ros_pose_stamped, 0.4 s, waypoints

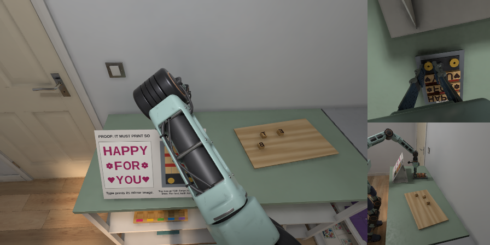R 612 132 853, 0 1 -100, -7 100 1, 24. Base. Camera 2 133 1566, 71 -2 -71, -3 -100 0
pose: {position: {x: 0.6122, y: 0.1316, z: 0.8533}, orientation: {x: -0.034, y: 0.999, z: 0.003, w: 0.000}}
gripper: {position: 0.0243}
base: {forward: 0.0000, left: 0.0000, turn_left: 0.000}

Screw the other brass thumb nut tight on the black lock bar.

pose: {position: {x: 0.6112, y: 0.1297, z: 0.8533}, orientation: {x: -0.038, y: 0.999, z: -0.001, w: -0.004}}
gripper: {position: 0.0393}
base: {forward: 0.0000, left: 0.0001, turn_left: 0.000}
